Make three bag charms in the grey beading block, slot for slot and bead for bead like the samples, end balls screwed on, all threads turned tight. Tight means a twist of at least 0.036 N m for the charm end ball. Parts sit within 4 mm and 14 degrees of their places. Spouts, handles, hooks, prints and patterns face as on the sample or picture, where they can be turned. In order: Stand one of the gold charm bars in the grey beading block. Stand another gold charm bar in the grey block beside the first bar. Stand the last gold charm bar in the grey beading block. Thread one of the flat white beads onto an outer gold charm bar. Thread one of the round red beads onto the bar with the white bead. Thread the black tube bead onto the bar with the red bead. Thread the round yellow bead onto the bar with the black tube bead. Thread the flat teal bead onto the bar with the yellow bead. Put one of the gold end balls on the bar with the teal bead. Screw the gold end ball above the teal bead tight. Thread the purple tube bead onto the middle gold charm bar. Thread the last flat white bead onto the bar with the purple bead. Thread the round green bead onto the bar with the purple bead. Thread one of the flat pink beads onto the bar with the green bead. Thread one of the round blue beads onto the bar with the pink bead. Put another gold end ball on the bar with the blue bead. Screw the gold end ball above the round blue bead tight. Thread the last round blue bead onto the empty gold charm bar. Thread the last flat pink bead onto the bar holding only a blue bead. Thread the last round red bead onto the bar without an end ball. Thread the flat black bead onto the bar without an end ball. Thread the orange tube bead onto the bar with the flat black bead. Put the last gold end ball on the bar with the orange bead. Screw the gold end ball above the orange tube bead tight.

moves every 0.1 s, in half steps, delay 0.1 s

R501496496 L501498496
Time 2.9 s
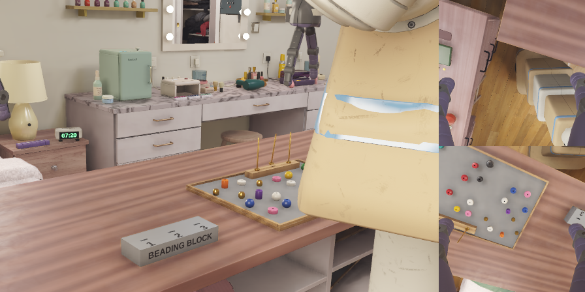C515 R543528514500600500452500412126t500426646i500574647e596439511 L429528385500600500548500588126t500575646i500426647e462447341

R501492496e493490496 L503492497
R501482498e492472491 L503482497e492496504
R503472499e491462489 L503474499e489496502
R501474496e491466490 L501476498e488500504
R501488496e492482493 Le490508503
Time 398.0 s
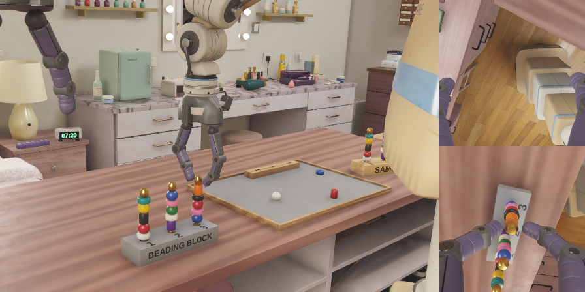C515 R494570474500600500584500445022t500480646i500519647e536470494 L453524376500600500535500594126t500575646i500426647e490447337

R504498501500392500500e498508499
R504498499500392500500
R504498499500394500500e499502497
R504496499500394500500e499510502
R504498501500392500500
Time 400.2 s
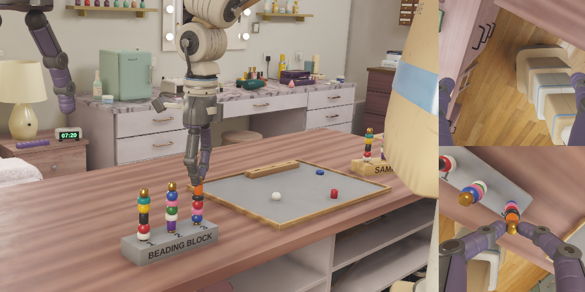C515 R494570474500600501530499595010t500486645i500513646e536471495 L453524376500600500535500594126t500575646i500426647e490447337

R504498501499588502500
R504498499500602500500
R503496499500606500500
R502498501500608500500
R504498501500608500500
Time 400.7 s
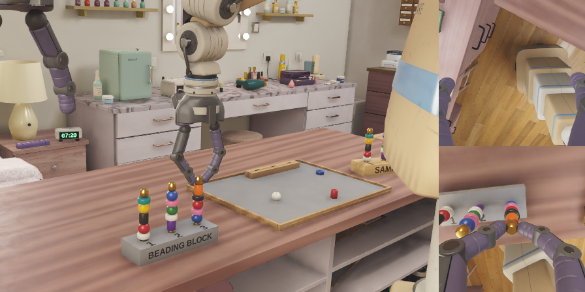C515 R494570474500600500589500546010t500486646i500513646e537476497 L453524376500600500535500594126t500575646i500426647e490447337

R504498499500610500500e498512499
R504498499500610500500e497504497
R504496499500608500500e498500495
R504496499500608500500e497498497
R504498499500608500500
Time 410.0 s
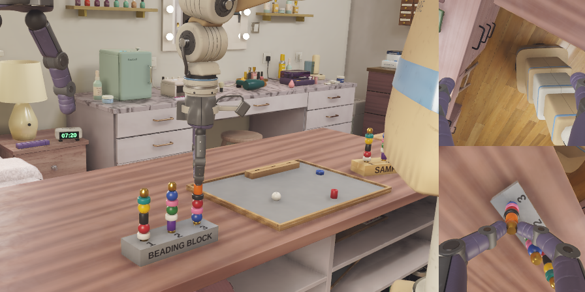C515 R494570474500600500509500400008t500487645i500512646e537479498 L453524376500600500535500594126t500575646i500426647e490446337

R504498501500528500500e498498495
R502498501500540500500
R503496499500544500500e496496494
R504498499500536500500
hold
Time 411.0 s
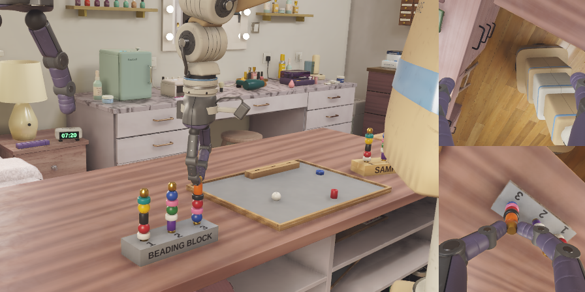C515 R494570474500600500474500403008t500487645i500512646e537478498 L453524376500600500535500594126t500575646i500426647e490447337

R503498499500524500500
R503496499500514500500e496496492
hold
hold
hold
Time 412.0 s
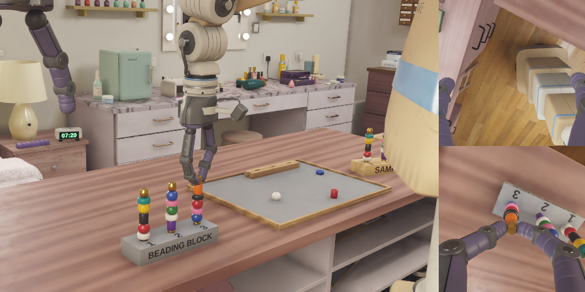C515 R493570474500600500452500412008t500487645i500512646e537479498 L453524376500600500535500594126t500575646i500426647e490447337

hold
R504498499502508501500
R504498499502514501500
R504496499500516500500e498496495
R502498501500516500500
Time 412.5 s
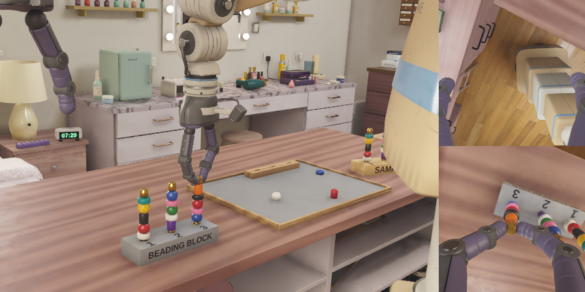C515 R494570474500600500445500417008t500487645i500512646e537479498 L453524376500600500535500594126t500575646i500426647e490447337

R502496501500510500500
hold
R504498499
hold
R504498499500502500500
R504498501500506500500
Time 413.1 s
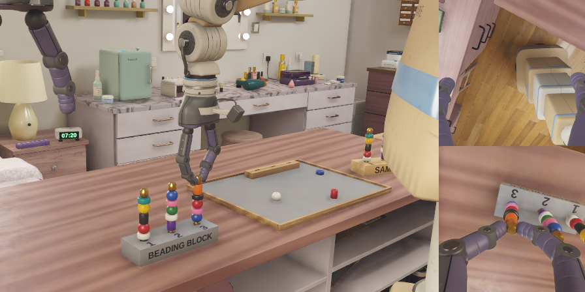C515 R493570474500600500440500420008t500487645i500512646e537479498 L453524376500600500535500594126t500575646i500426647e490447337

R504496501500510500500
R504496501500514500500
R504498501500514500500
hold
hold
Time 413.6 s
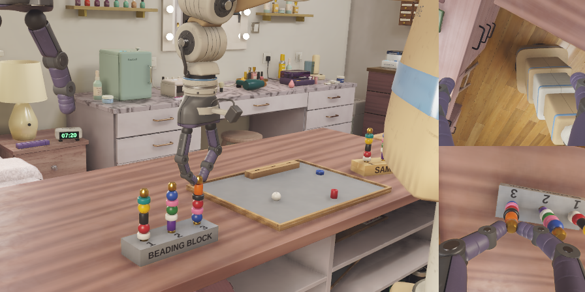C515 R493570474500600500433500426007t500487645i500512646e537479498 L453524376500600500535500594126t500575646i500426647e490447337

Rt500516493i500477489
Rt500505498i500492497
Rt500499500i500501500
Rt500497500i500503500
Rt500496500i500504500
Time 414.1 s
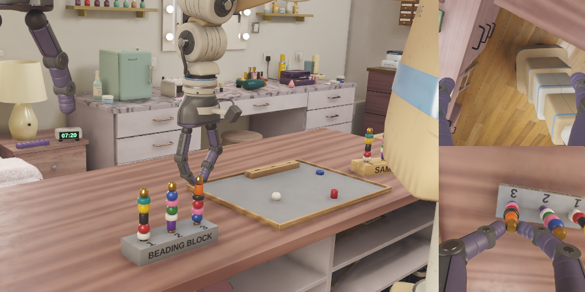C515 R493570474500600500433500426012t500485645i500514646e537479498 L453524376500600500535500594126t500575646i500426647e490447337

hold
Ri500503500
Rt500499500i500503500
R504496499499502502500t500498500
R504496499499508502500t500498501
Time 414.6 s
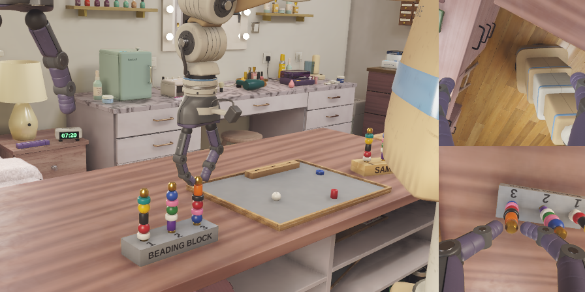C515 R493570474500600500433500426019t500482645i500518646e537479498 L453524376500600500535500594126t500575646i500426647e490447337

R504498499500514500500i500501501e495498496
R504500501500518500500
R504498501500516500500
R504498501500510500500
hold
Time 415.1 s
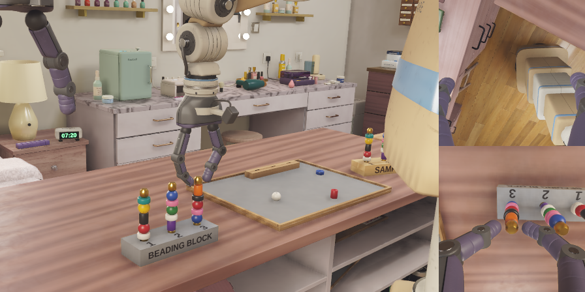C515 R494570474500600500424500435022t500480646i500519647e537479498 L453524376500600500535500594126t500575646i500426647e490447337

R504498499
hold
Rt500506500i500494500
hold
R504496499t500506500i500494500
Rt500504499i500493498e498494495
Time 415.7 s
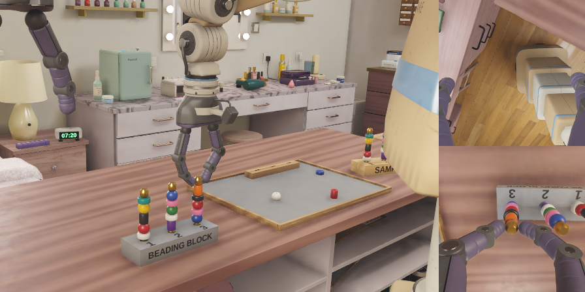C515 R494570474500600500424500435013t500485646i500515647e537479498 L453524376500600500535500594126t500575646i500426647e490446337

Rt500511495i500483492
Rt500517492i500475487
R504498499500502500500t500513494i500481491
R504498499500514500500
R504498499500524500500e498498495
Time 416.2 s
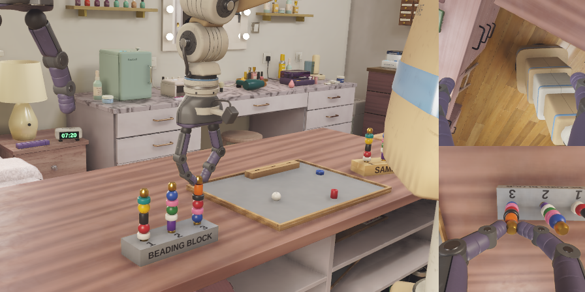C515 R494570474500600500423500437009t500487646i500512646e537478498 L453524376500600500535500594126t500575646i500426647e490447337

R504496501500530500500t500513494i500480491
R504496501500528500500t500514494
R502496501500518500500
hold
R504498499500502500500
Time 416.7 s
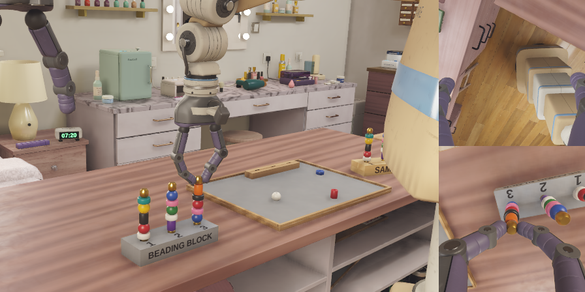C515 R494570474500600500411500454009t500487646i500512646e537479498 L453524376500600500535500594126t500575646i500426647e490447337

hold
hold
R504496499500508500500t500513494i500481491
R504496501500516500500
R504498501500518500500
R504498499500518500500e495498496
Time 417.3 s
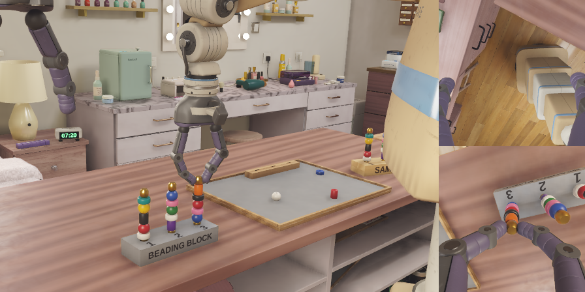C515 R494570474500600500409500459009t500487646i500513646e537479498 L453524376500600500535500594126t500575646i500426647e490447337

hold
Rt500511495i500483493
R504496501500502500500t500510496i500485494
Rt500512495i500482492
Rt500510496i500485494
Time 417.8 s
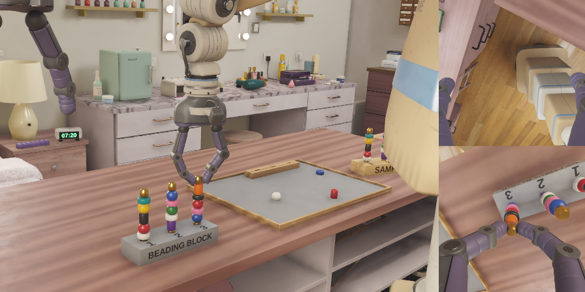C515 R494570474500600500405500467009t500487646i500513646e537479498 L453524376500600500535500594126t500575646i500426647e490446337

Rt500503499i500495498
Rt500499500i500501500
Rt500497500i500503500
Rt500495500i500505500
Rt500482500i500518500
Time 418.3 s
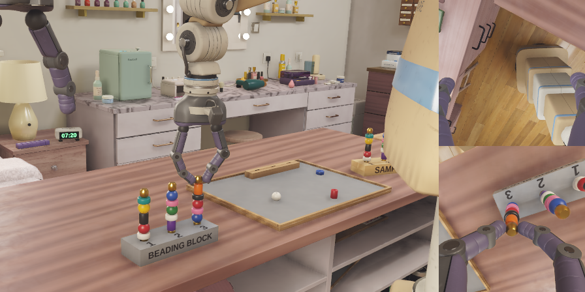C515 R494570474500600500405500467013t500485646i500515646e537478498 L453524376500600500535500594126t500575646i500426647e490446337

Rt500477500i500523500
Rt500482500
hold
hold
hold
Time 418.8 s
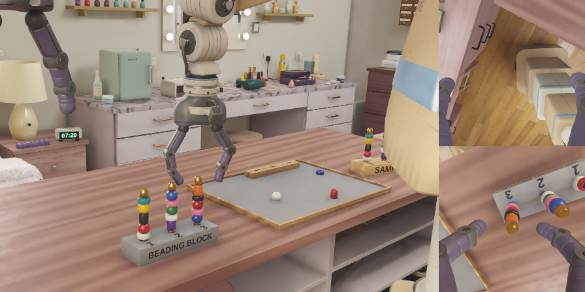C515 R494570474500600500405500467058t500462646i500537646e537478498 L453524376500600500535500594126t500575646i500426647e490446337

R503494499
R503488499
R504478501
R504468501e502476501
R504456499e502462494
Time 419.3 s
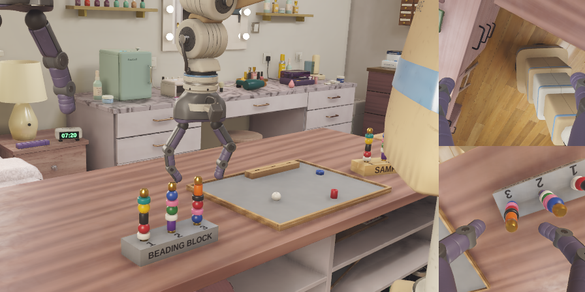C515 R494568474500600500405500467059t500462646i500538646e537477498 L453524376500600500535500594126t500575646i500426647e490446337

R504446499e504460495
R503440499e505458493
R504440501e506452489
R504446501
R504458499
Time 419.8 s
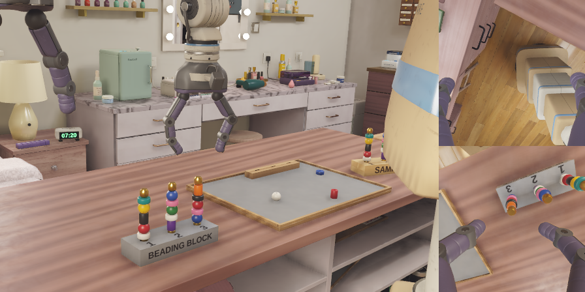C515 R494553474500600500405500467059t500462646i500538646e539463498 L453524376500600500535500594126t500575646i500426647e490447337

R504470499
R504480499
hold
R502496501
hold
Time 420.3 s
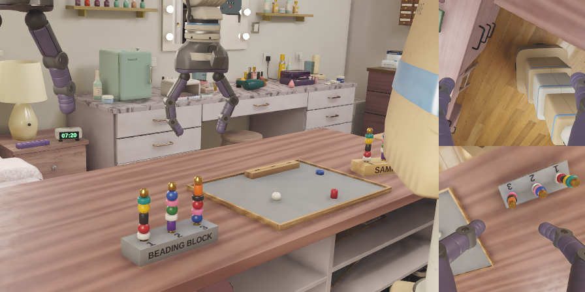C515 R494548474500600500405500467059t500462646i500538646e540461497 L453524376500600500535500594126t500575646i500426647e490447337

hold
hold
hold
hold
hold
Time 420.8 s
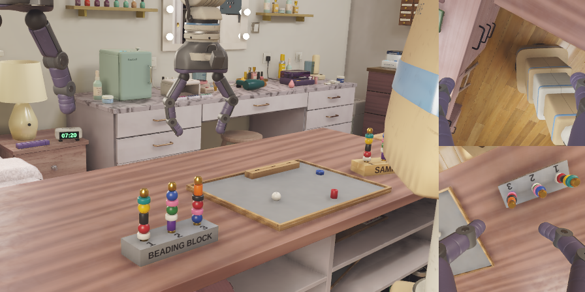C515 R494548474500600500405500467059t500462646i500538646e540461497 L453524376500600500535500594126t500575646i500426647e490447337

hold
hold
hold
hold
hold
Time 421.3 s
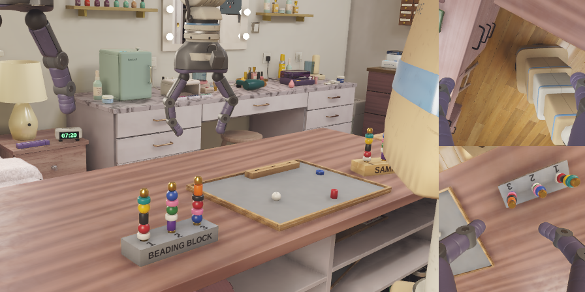C515 R494548474500600500405500467059t500462646i500538646e540461497 L453524376500600500535500594126t500575646i500426647e490447337

done
